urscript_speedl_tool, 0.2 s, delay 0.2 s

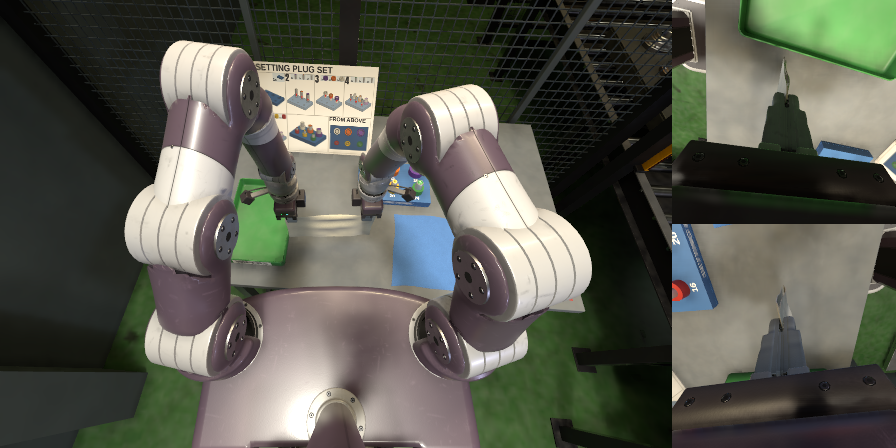R 84 718 389, -1 100 1, 3 1 -100, 3. L -121 716 384, 0 100 1, -2 -1 100, 3. Base. Head 0 63. Camera 896, 0 89 45, 100 0 0

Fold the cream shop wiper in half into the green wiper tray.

speedl(in_tool([0.002, 0.000, 0.000, 0.00, 0.00, 0.00]), a=5) # right
rq_move(246) # right
speedl(in_tool([-0.002, 0.000, 0.000, 0.00, 0.00, 0.00]), a=5) # left
rq_move(246) # left
set_base([0.077, 0.021, 0.53])
set_head([0.00, 0.00])
